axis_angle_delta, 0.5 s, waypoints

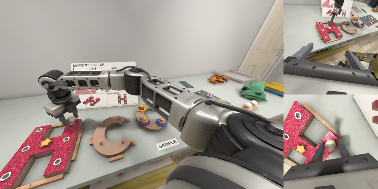R 574 -44 68, 16 6 -98, 44 -90 1, 44. L 348 326 221, 41 -72 -56, -87 -50 0, 110. Base. Head -44 32. Camera 104 -63 405, 61 -59 -52, -70 -72 0

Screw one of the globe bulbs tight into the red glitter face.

right position: 0.0 0.1 0.0; rotation: -0.37 0.81 0.45 11.3
left position: 0.0 0.0 0.0
base: 0.0 0.0 0.0
head: -0.1 0.0
